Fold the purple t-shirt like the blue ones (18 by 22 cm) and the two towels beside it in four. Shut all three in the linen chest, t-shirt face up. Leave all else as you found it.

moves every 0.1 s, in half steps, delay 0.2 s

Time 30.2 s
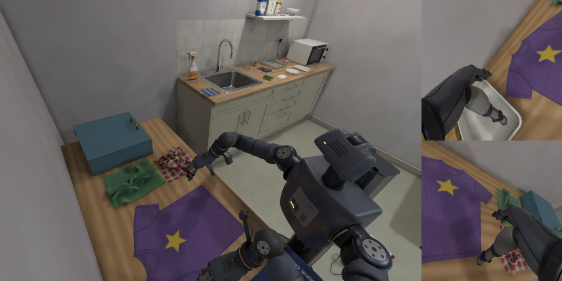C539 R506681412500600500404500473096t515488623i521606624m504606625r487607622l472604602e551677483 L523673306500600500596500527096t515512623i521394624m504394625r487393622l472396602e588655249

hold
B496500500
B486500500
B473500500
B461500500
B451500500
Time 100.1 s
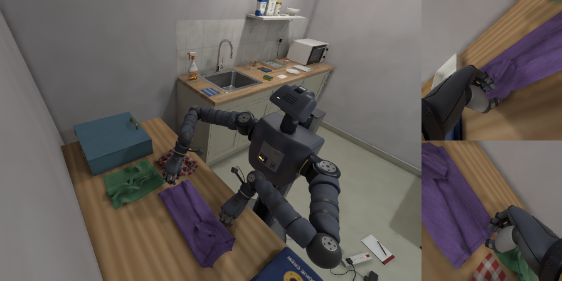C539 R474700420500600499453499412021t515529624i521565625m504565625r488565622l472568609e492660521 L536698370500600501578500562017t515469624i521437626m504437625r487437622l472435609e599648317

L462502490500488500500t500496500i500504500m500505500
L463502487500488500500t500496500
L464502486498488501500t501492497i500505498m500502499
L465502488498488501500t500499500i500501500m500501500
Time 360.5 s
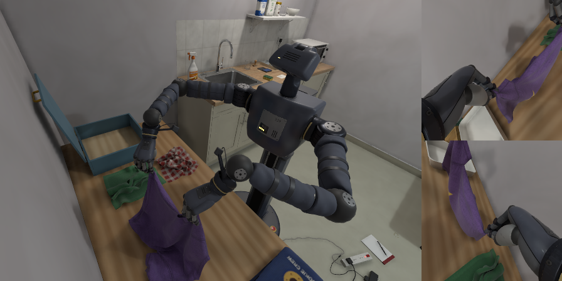C539 R452658396499600494488494401000t513548622i522550626m505548625r487547622l472549609e470610501 L501641338495600498595505531000t512454623i523448626m504448626r487454622l472451610e603616334

R526514517 L530516522500500497500
R527518522 L531520523
R527518522503500500500 L531520523
R525518520 L529520525503500497500
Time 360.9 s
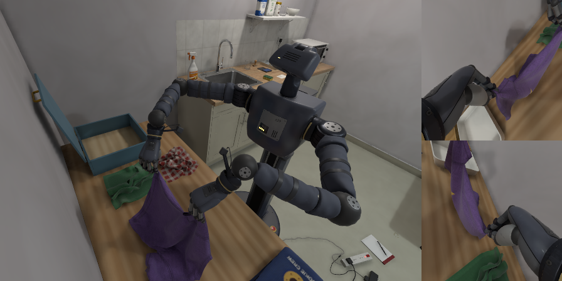C539 R457662400499600495488495401000t513548622i522550626m505548625r487547622l472549609e471611505 L507644343496600498595504531000t512454623i523448626m504448626r487454622l472451610e608618333

R525520520 L530522522
R527520519503500497500 L530522522500500497500e522502494
R525520520e503500516 L530520522500500497500
R525518520503500500500 L528520523
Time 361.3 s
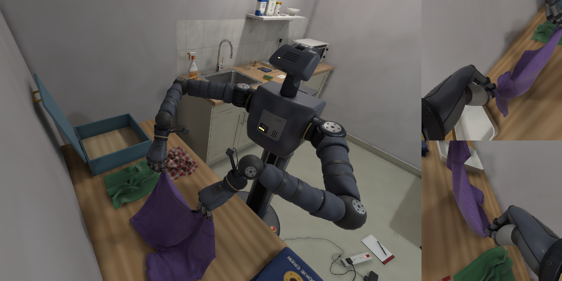C539 R462666404499600497488497401000t513548622i522550626m505548625r487547622l472549609e471612509 L513649348497600499595503531000t512454623i523448626m504448626r487454622l472451610e612621332

R525518520 L530522522500500497500
R527522519 L530522522
R527522519502500499500 L527522522502500496500
R524520519 L527522522
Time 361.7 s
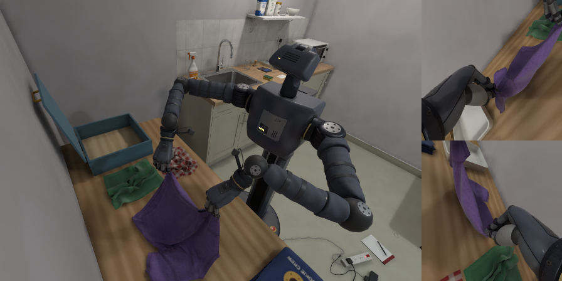C539 R469671409500600499487499401000t513548622i522550626m505548625r487547622l472549609e473613513 L520654353499600499595501531000t512454623i523448626m504448626r487454622l472451610e618622331

R524522519503500500500 L530524522
R524522519 L530524522
R524522519 L528524520
R524522519 L527524522
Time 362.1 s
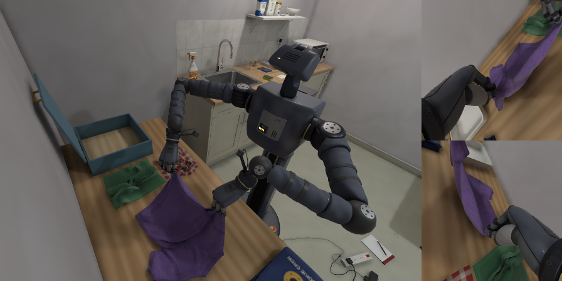C539 R474675413500600500487500401000t514549622i522550626m505548625r487547622l472549609e473614516 L526659358500600500595500531000t512454623i523448626m504448626r487454622l472451610e621624331

R524524519 L527524522
R524524519 L527526522
R524524519 L527526522
R524522519 L527526519
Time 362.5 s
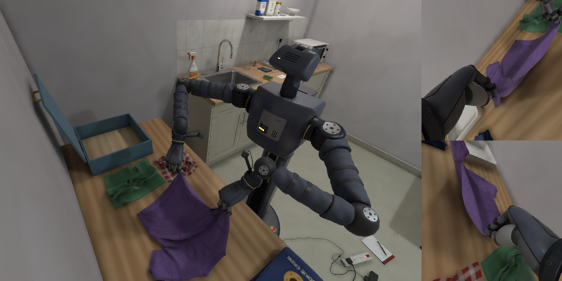C539 R479680417500600500487500401000t514549622i522550626m505548625r487547622l472549609e474616519 L532664363500600500595500531000t512454623i523448626m504448626r487454622l472451610e625627331

R524522519 L527526519
R524524519 L527526522
R524524519 L527524522
R524522519 L527526522
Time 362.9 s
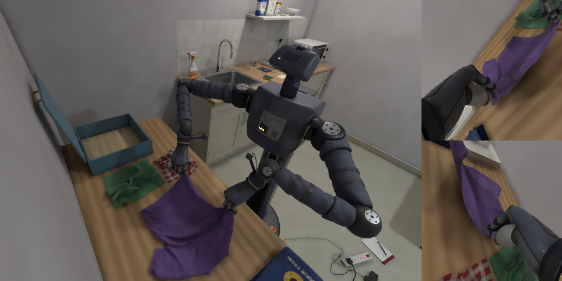C539 R485686422500600500487500401000t514549622i522550626m505548625r487547622l472549609e476618523 L539671368500600500595500531000t512454623i523448626m504448626r487454622l472451610e630631332

R523522517 L527524522e515508503
R522520516 L526522517e517506501
R519518516 L522520516e515510503
R515512511 L516514512e510508502
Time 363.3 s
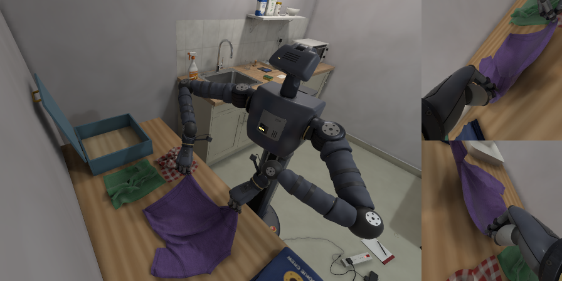C539 R490691426500600500487500401000t514549622i522550626m505548625r487547622l472549609e477620525 L545676372500600500595500531000t512454623i523448626m504448626r487454622l472451610e634634333

R509508508 L511510509e504504502
R504504505
hold
L500500500
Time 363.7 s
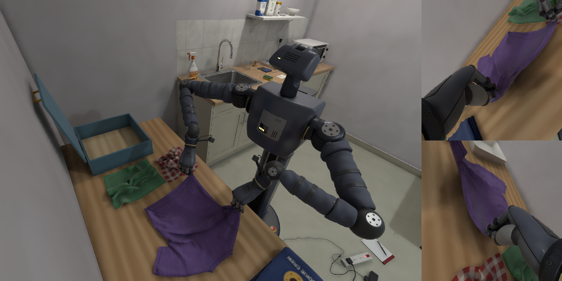C539 R492693428500600500487500401000t514549622i522550626m505548625r487547622l472549609e478621526 L547679374500600500595500531000t512454623i523448626m504448626r487454622l472451610e635635333

R500500500
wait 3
R501506502 L505506503
R505512503 L508514506
R509520508 L512524508
R511526509 L513530509
R512530511 L513534509
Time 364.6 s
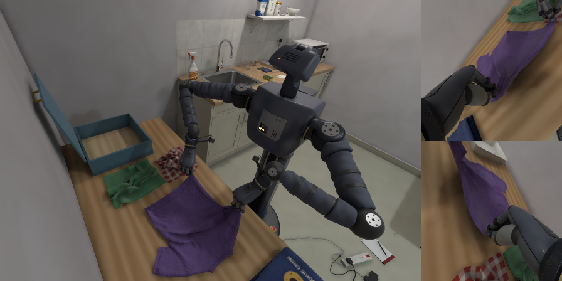C539 R493695428500600500487500401000t514549622i522550626m505548625r487547622l472549609e478621526 L548680375500600500595500531000t512454623i523448626m504448626r487454622l472451610e636636333

R509530511 L509532508
R505528506e499506496 L496520498
R501522502e498504494 L483508486
R496514498e498502494 L475502480
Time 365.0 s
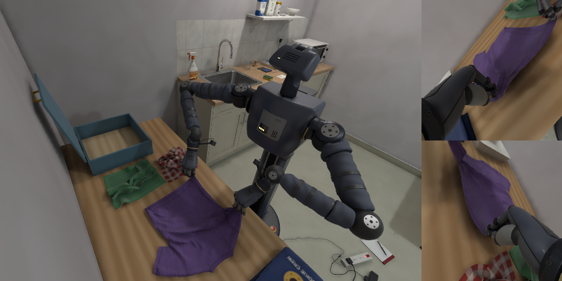C539 R495702431500600500487500401000t514549622i522550626m505548625r487547622l472549609e478624527 L550688377500600500595500531000t512454623i523448626m504448626r487454622l472451610e638640335

R496508498 L470500478
R496506498 L470500478
R496506498 L472500477
R495504497 L472500477
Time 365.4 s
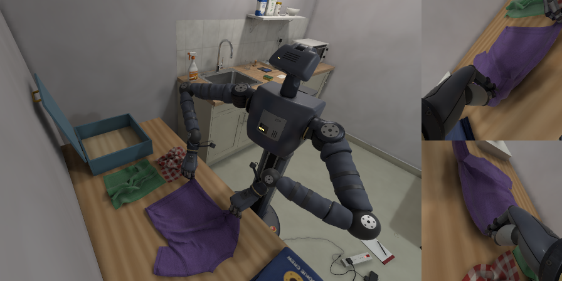C539 R494705430500600500487500401000t514549622i522550626m505548625r487547622l472549609e478624525 L545688372501600500595500531000t512454623i523448626m504448626r487454622l472451610e635639335

R493504495 L469500477
R492504494 L469504477e482494497
R492506494 L470508478498500501500
R492504494 L472510480
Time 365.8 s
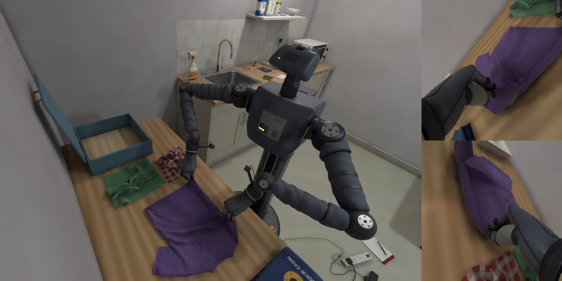C539 R493706429500600500487500401000t514549622i522550626m505548625r487547622l472549609e478625524 L538689367501600500595499531000t512454623i523448626m504448626r487454622l472451610e631639334

R491504492 L472512480
R488504492 L472516480
R488504492 L475518480
R489504494 L474518483
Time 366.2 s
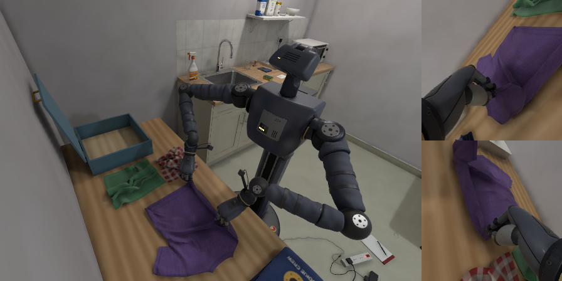C539 R491707428500600500487500401000t514549622i522550626m505548625r487547622l472549609e477625523 L532691363500600499595500531000t512454623i523448626m504448626r487454622l472451610e628639334

R489504494 L474518483
R491506492 L476522481
R491506492 L476524481
R491506492 L477524483
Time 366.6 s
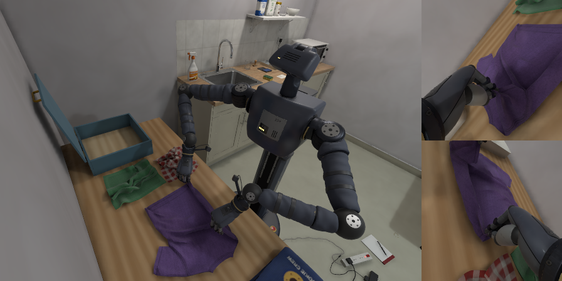C539 R488708426500600500487500401000t514549622i522550626m505548625r487547622l472549609e476626521 L525696358500600500595500531000t512454623i523448626m504448626r487454622l472451610e623641336

R491506492 L480526486
R492508494 L481528484
R490508495 L481528487e485506505
R493506495 L485526489e485504505
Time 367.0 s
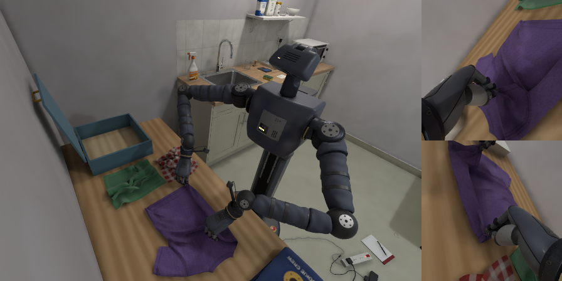C539 R486710424500600500487500401000t514549622i522550626m505548625r487547622l472549609e476626519 L521702354500600500595500531000t512454623i523448626m504448626r487454622l472451610e620644337

R495504497 L487524491
R496504498 L489518494
R497502497 L495512497
R499500498 L499506498
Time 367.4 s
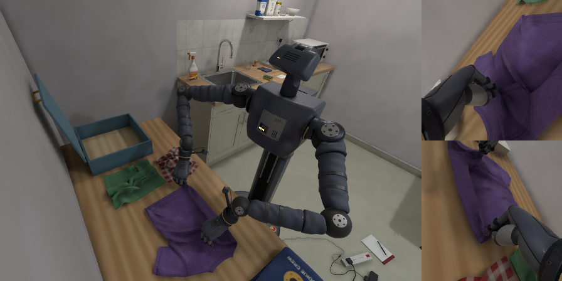C539 R485711424500600500487500401000t514549622i522550626m505548625r487547622l472549609e476627518 L517707352500600500595500531000t512454623i523448626m504448626r487454622l472451610e617645338

hold
R500500500
hold
L499500498
R496502498 L493504495
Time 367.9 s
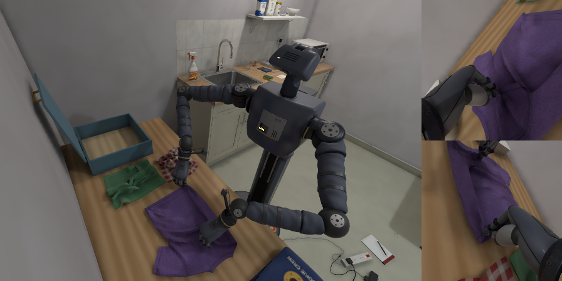C539 R484711423500600500487500401000t514549622i522550626m505548625r487547622l472549609e476627518 L517708352500600499595500531000t512454623i523448626m504448626r487454622l472451610e617646338

R493504495 L487510491
R492506494 L485512489
R492506494 L487512491
L492506494
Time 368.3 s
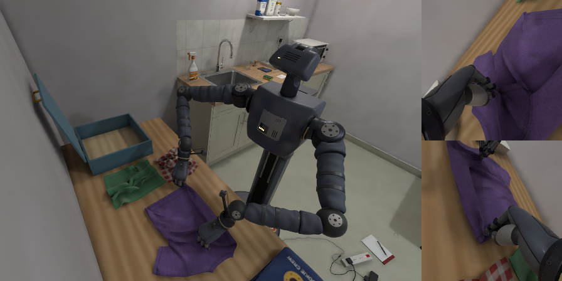C539 R483712422500600500487500401000t514549622i522550626m505548625r487547622l472549609e475627517 L514710350500600500595500531000t512454623i523448626m504448626r487454622l472451610e615646339

hold
hold
R500500500 L500500500
Lt509463476
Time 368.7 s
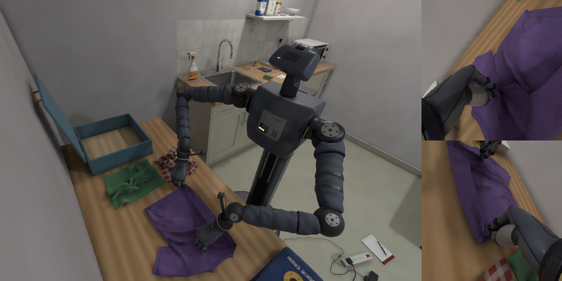C539 R483713422500600500487500401000t514549622i522550626m505548625r487547622l472549609e475627516 L513711349500600499595500531000t512454623i523448626m504448626r487454622l472451610e614646339

R499500498t506527484i497482491m500493495r500503500l499503500 L497500500t507471483i496520490m500509494r500496501l500496500
R497500497t503502497i499498498m499509501r500511500l499509501 L496498498t505495496i498502498m500497498r500488501l499490501
R495500497t502480502i500516501m500516500r500515500l500519500 L496498495t503517501i499486500m500486499r500478502l500481500
R493498495t502474503i501518500m500518500r500517500 L495500494t504522502i499483499r500485500
R493498495t502470504i499518500m500514501l501510499 L493500495t505525503i498483499m500487500r501492499
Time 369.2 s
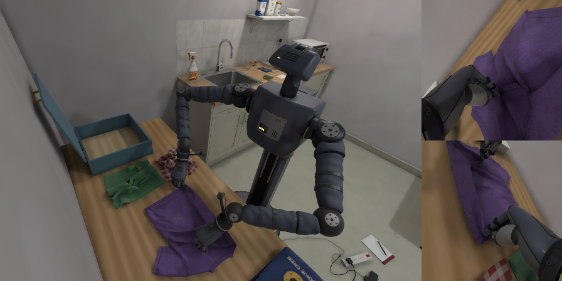C539 R482713421500600500487500401000t513550621i522552626m503551625r487553622l471555610e475627516 L512711349500600499595500531000t511453622i522447626m504445626r487446622l471445610e613646340

R496500495t501486501m500507500r500507500l501506499 L495498497t501512501i499492499m500494500r500496498l501494499
R496500495t500497500i499502499 L496498495t500503500i499499500
R495498497t500503500 L496498495r500497500
R495498497i500498500 L495498497t499498500m500501500l500499500
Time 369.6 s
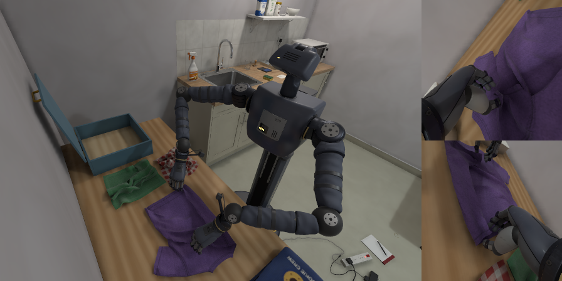C539 R481713421500600500487500401031t515522624i521570625m504567625r487567622l472569609e475627515 L511711348500600500595500531031t516477624i521430625m504431625r488434622l472432609e612646340

R496498495 L495498497
R496498495 L495500497
R495500497 L495500497
R497500497 L497498497
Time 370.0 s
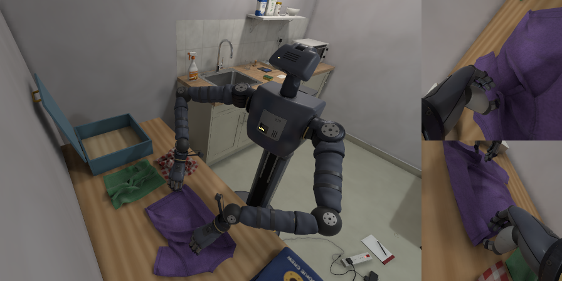C539 R480712420500600500487500401028t515525624i521569625m504568625r487569622l473571609e474627514 L510711347500600499595500531029t515475624i520432625m504432625r488431622l473429609e611646340

hold
hold
L500500500
hold
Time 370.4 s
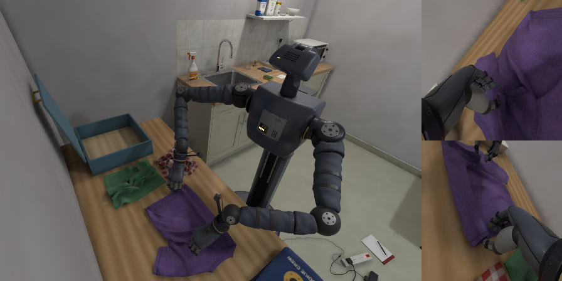C539 R479712419500600500487500401028t515525624i521568625m504568625r487569622l473571609e474627513 L510710346500600499595500531028t515475624i520432625m504432625r488431622l472429609e611646340

R497492500 L499492498
R496482498 L495482497
R492470494 L492470494
R488460489 L489462491
R483464486500510500500 L484464488500494500500
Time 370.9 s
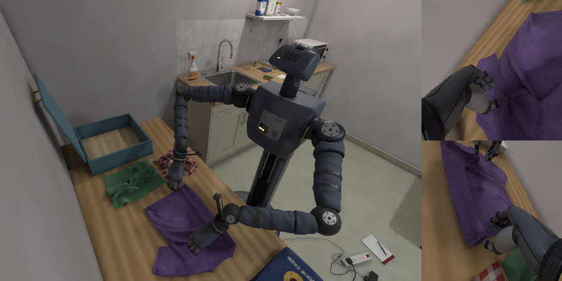C539 R479710419500600500487500401028t515525624i521568625m504568625r487569622l473571609e474626514 L509708346500600499595500531028t515475624i520432625m504432625r488431622l472429609e610645340

R481472484500522500500 L481470487500486500500e480484499
R480480483500528500500e496498490 L478476487500482500500
R479482481498528501500 L477478488500482500500
R478482477498528501500 L475482490500482500500
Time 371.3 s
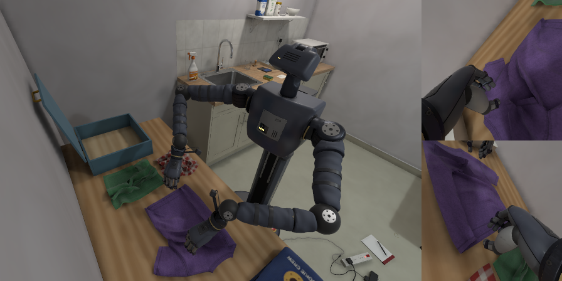C539 R474702415500600500474500403028t515525624i521568625m504568625r487569622l473571609e473623513 L504700343500600499592500539028t515475624i520432625m504432625r488431622l472429609e606641339

R476484476500530500500 L473482487500482500500
R474488473500530500500 L470484489500482500500
R472490471500528500500 L468488491500484500500
R475492471500526500500 L470492489500484500500
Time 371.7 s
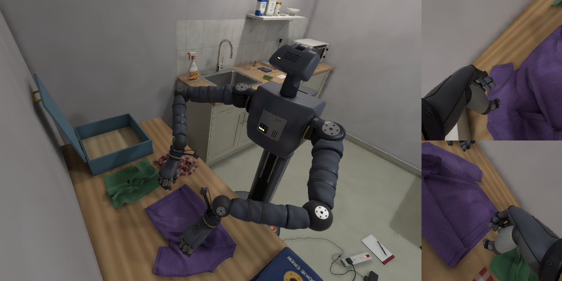C539 R469699410500600500455500410028t515525624i521568625m504568625r487569622l473571609e473624509 L499696341500600500587500550028t515475624i520432625m504432625r488431622l472429609e601640341

R476494476500524500500 L472494490500486500500
R480496480500518500500 L478496493498490501500
R487498485500512500500 L485498495498492501500
R493500492 L492498497
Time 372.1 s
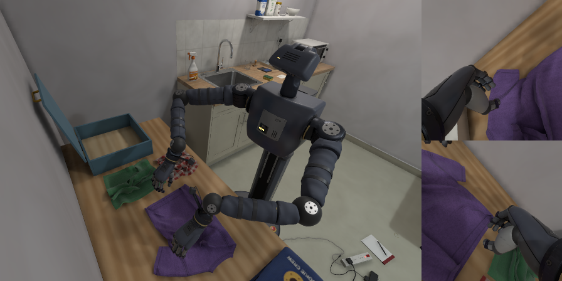C539 R464697404500600500439500421028t515525624i521568625m504568625r487569622l473571609e472626503 L493695338500600500581500559028t515475624i520432625m504432625r488431622l472429609e594640344

hold
hold
R500498500
R500500500500502500500
hold
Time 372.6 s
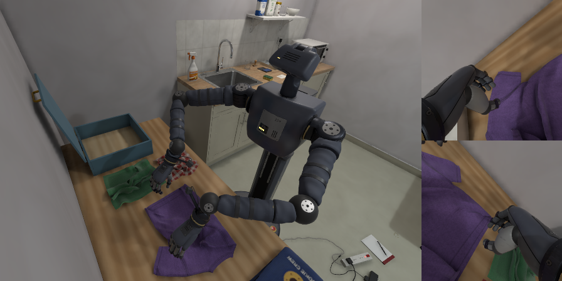C539 R463697403500600500436500423028t515525624i521568625m504568625r487569622l473571609e472627500 L491694338500600500579500561028t515475624i520432625m504432625r488431622l472429609e591639345

R500500500 L503502500
hold
hold
hold
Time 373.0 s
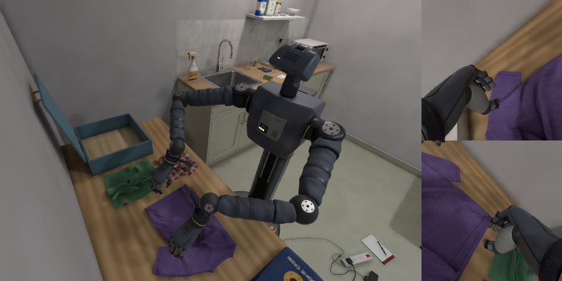C539 R462697403500600500435500424028t515525624i521568625m504568625r487569622l473571609e472627500 L491695338500600500579500561028t515475624i520432625m504432625r488431622l472429609e591639345

B503500500
B514500500
B527500500
B535500500
B532500500
